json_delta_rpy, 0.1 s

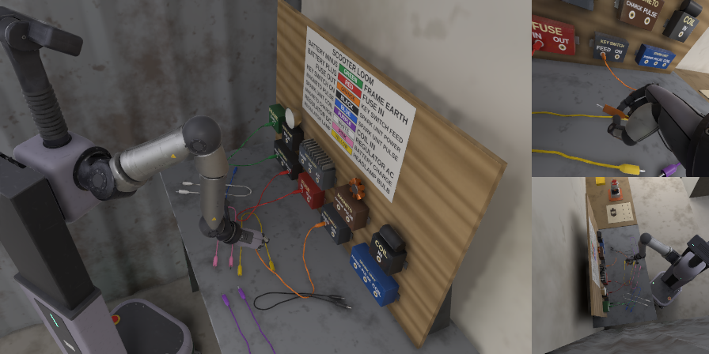R 301 -437 79, 48 14 -87, 28 -96 1, 2, tips 14 28 90, 15 48 92, 5 37 54, -9 36 48. Base. Camera -409 -919 1062, 65 41 -65, 53 -85 0

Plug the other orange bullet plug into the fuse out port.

{"arm": {"position": {"x": 11.1, "y": 1.5, "z": 0.9}, "rotation": {"roll": 0.2, "pitch": 0.2, "yaw": -3.7}, "grip": 0.00, "middle": {"middle_x": -0.1, "middle_y": 0.1, "middle_z": 1.4}}}
